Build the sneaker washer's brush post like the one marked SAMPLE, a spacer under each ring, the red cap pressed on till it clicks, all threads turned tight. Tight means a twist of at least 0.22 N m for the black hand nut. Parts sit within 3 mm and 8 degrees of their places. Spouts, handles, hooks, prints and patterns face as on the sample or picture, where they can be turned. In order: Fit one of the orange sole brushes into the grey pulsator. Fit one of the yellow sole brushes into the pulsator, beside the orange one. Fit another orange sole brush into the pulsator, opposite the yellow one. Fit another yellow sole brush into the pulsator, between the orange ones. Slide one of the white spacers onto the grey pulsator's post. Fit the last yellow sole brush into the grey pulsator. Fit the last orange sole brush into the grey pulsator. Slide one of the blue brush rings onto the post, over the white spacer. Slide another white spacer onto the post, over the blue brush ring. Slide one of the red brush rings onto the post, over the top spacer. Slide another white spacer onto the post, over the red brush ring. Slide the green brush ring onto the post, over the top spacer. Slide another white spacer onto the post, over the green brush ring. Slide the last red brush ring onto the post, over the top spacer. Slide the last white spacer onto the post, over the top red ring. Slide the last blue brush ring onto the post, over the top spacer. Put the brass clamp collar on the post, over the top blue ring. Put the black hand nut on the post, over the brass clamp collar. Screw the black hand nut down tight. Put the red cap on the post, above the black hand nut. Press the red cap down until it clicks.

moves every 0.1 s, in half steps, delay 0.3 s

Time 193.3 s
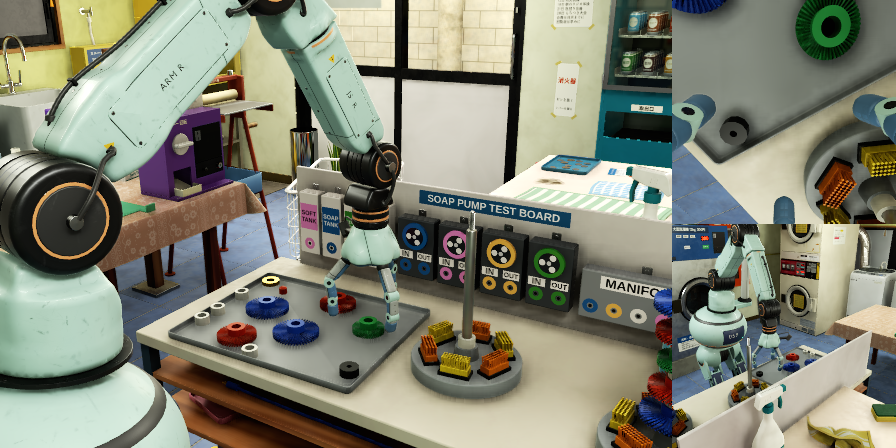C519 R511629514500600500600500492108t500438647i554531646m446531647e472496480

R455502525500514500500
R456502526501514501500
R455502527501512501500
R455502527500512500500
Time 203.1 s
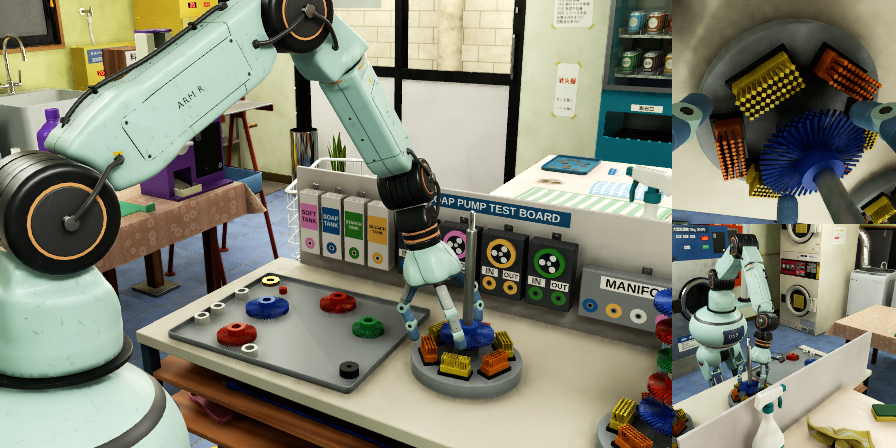C519 R544635505528595485585468458107t500436647i550533647m450533648e482508481

hold
R499500501
hold
R499500501
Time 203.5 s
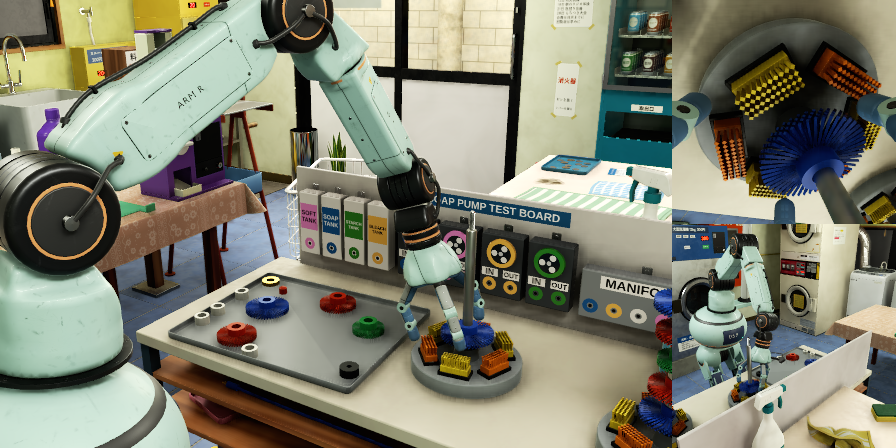C519 R544635505528595485585468458113t500435647i556533647m445533647e482508481

hold
hold
R497484500
R496468501
R490462504
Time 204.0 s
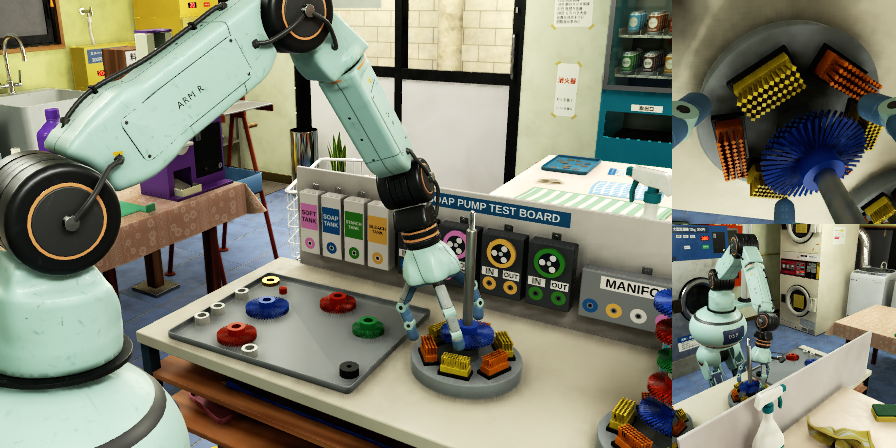C519 R544635505528595485585468458113t500435647i556533646m444533647e482508481

R481466509t500507500i495496500m505497500
R461476522t500514500i489493500m510494500
R439488536501502501500t500512500i489494500m510494500
R424496547501502504500i489494500m510494500
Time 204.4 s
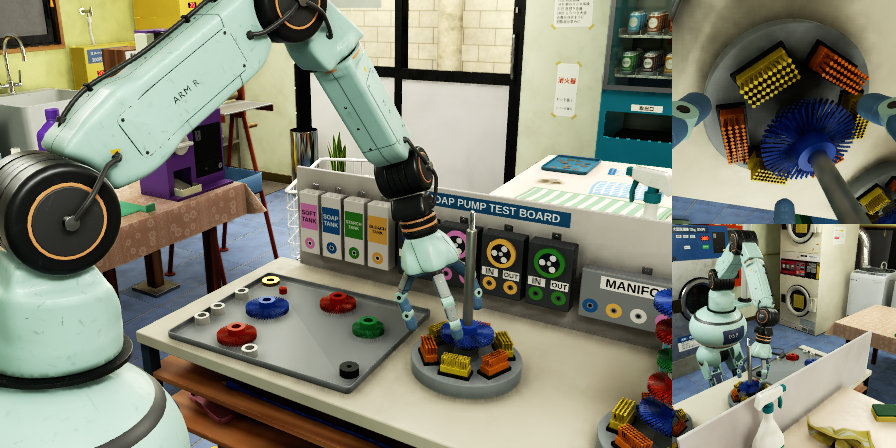C519 R543630506529595486585468458113t500435647i556533646m444533647e479504480

R416498554503500506500i489494500m510494500
R416500557504500507500t500503500i490494500m510494500
R418502558504502507500t500505500i490494500m510494500
R419504559505502509500t500511500i490494500m510494500
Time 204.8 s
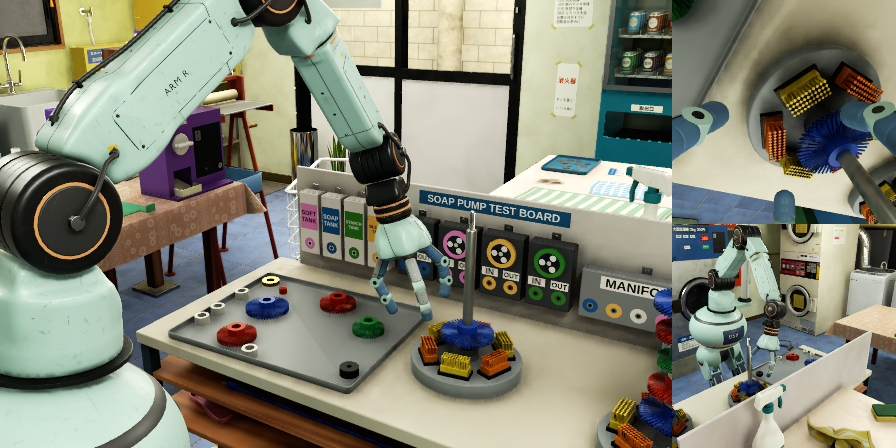C519 R531626513527595486585469457088t500448647i544526646m455526647e472500483

R420504558505502509500t500512500i490494500m510494500
R419504559505502509500t500512500i496497500m505497500
R420504561505502509500t500512500i496498500m505497500
R419506562505502509500t500503499i496498499m504498499
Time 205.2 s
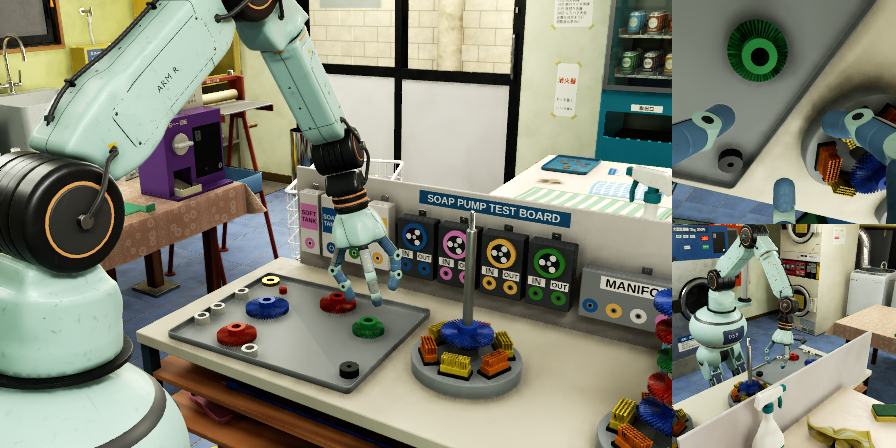C519 R512626526522597489586475455065t500454647i532519647m467519647e464499488

R423506561504502510500t500506498i489494497m510494497
R422506562505504512500t500504499i498498499m503498499
R422506562507504510500t500509498i494497498m507496498
R420506561505502509500t500499500i502501501m499501501
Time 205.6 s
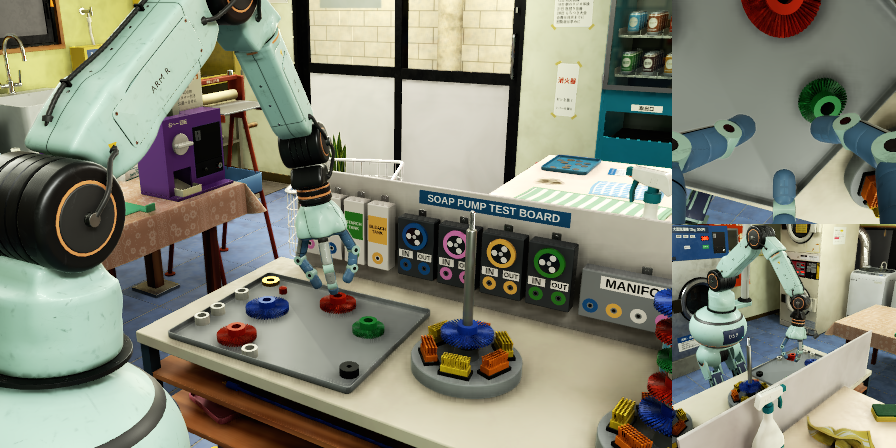C519 R494627540517598492586482453045t500468647i526515646m474515647e457500494

R419506562505500509500t500498501i504503502m496502502
R420506564505502509500i505503502
R422508562505502509500
R420506564504502507500
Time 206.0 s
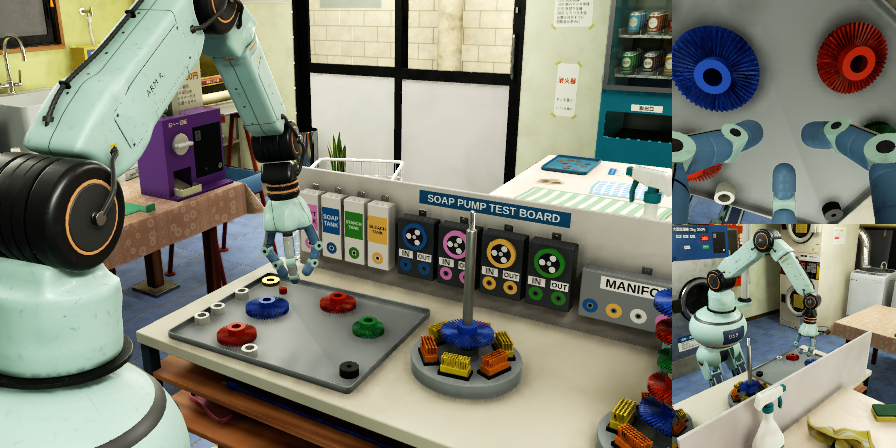C519 R479629552510599495586489451032t500474645i520511645m480512645e450503500

R423508561504502507500
R432518553504502507500
R447526543
R467530527503500503500
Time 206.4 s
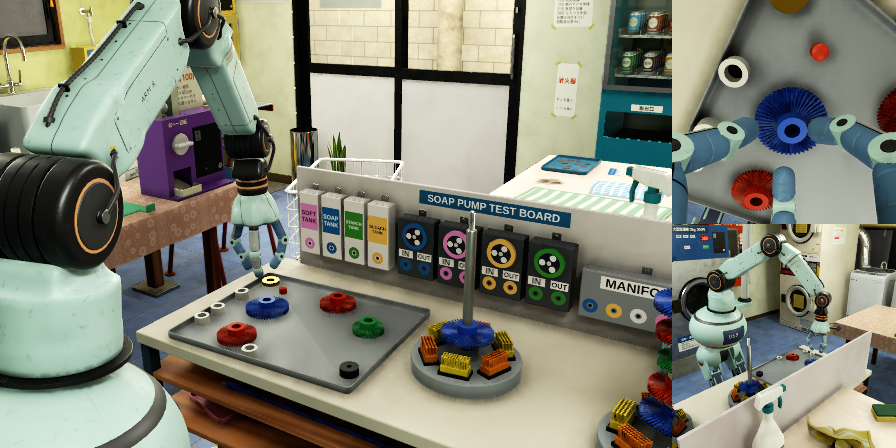C519 R459630568504600498586496449041t500471646i524514646m476514647e442509506

R490528509
R499516501
hold
R500500500
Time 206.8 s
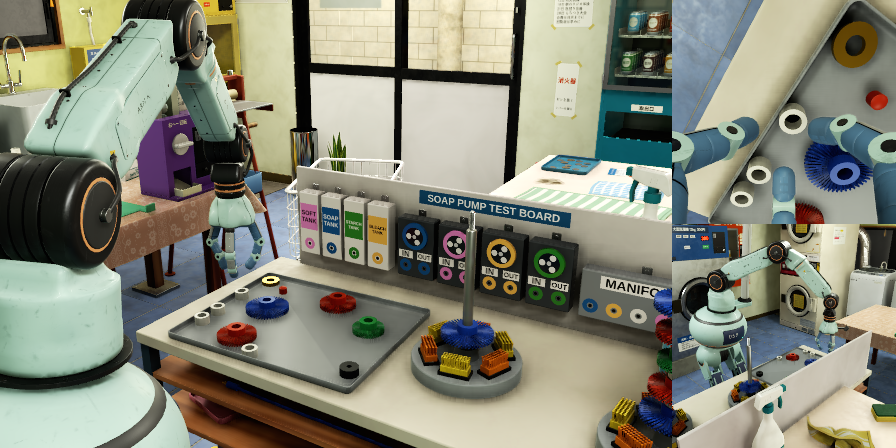C519 R447634578501600499586499449041t500471646i524514646m476514647e437516512

hold
R500502500
R501516499
R501532499
R501536499
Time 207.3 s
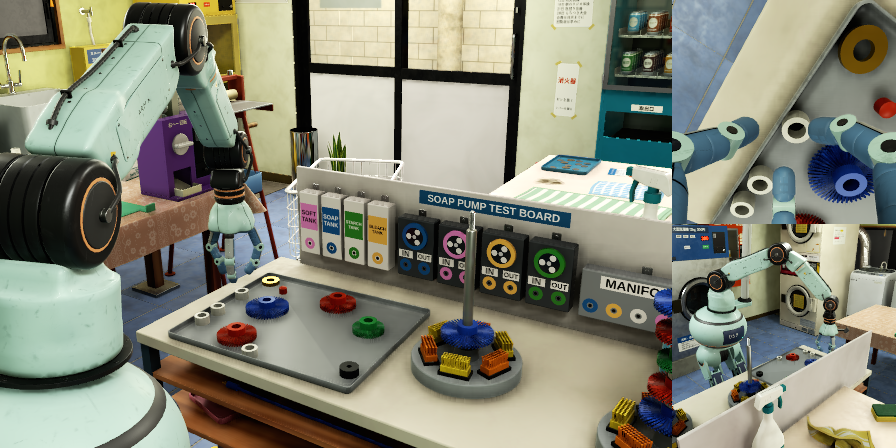C519 R447638578500600500586500449041t500471646i524514646m476514647e437518512

R501532499
R500526500
R500520500
hold
